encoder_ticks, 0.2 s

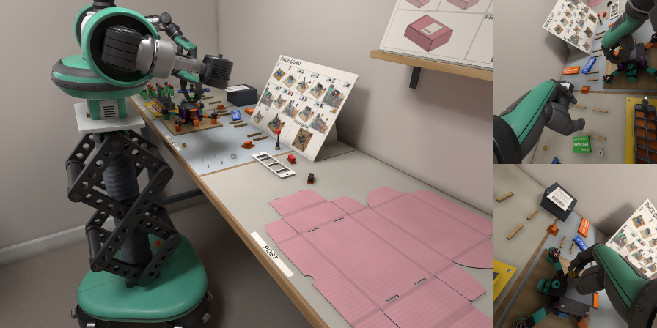R joints 75 -4 -92 107 36 -109 108, 323 150 92, 0 0 -100, 100 -9 0, 7, tips 15 35 124, 24 57 125, 6 56 125, -10 43 56, -22 42 51. L joints 99 101 -92 118 113 -63 -38, 382 354 185, 0 0 -100, -63 77 0, 21, tips 15 -22 125, 15 -72 125, 6 -43 74, -10 -40 66, -22 -39 60. Torso joints 294. Base. Camera -97 -1147 494, 41 78 -47, 89 -46 -1
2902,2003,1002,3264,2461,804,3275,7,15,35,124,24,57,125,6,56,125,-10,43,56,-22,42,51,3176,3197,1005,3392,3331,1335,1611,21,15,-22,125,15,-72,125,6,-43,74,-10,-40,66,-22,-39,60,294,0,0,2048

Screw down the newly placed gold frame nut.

2903,2002,1002,3264,2462,802,3274,5,16,35,124,24,57,125,7,57,126,-10,43,56,-21,42,51,3176,3197,1004,3392,3331,1336,1611,21,15,-21,125,15,-72,125,6,-44,74,-10,-40,66,-21,-39,60,294,0,0,2048
